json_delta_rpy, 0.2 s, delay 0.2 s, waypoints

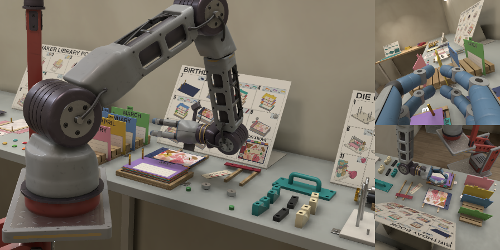R 551 432 124, -75 66 -8, 65 70 -30, 7, tips 19 -11 146, 18 12 147, -18 11 146, -18 -11 146. Base. Camera 326 -1056 557, 20 94 -27, 98 -19 6

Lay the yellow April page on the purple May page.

{"arm": {"position": {"x": -45.0, "y": 47.7, "z": -18.9}, "rotation": {"roll": 14.1, "pitch": -10.5, "yaw": 0.7}, "grip": 0.04, "thumb": {"thumb_x": 0.0, "thumb_y": -0.1, "thumb_z": 0.0}, "index": {"index_x": 0.0, "index_y": -0.1, "index_z": 0.0}, "middle": {"middle_x": 0.0, "middle_y": 0.3, "middle_z": 0.1}, "ring": {"ring_x": 0.0, "ring_y": -0.2, "ring_z": 0.1}}, "base": {"forward": 0.2, "left": -0.1, "turn_left": 0.0}}
